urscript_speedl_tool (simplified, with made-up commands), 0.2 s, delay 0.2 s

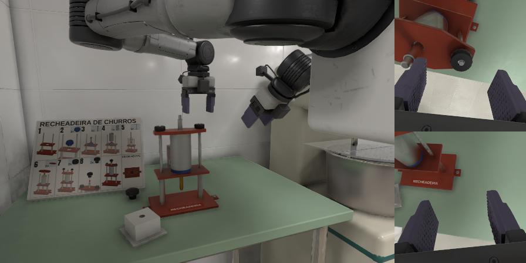R 168 68 646, -39 70 59, 83 0 55, 60. L 2 42 751, -3 100 7, 92 0 40, 75. Base. Camera 1174, 0 15 99, 100 1 0

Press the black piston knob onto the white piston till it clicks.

right: speedl(in_tool([0.000, 0.000, 0.000, 0.00, 0.00, 0.00]), a=5)
right: rq_move(92)
left: speedl(in_tool([0.064, -0.183, 0.073, -0.03, 0.32, 0.21]), a=5)
left: rq_move(52)
set_base([0.000, 0.000, 0.00])
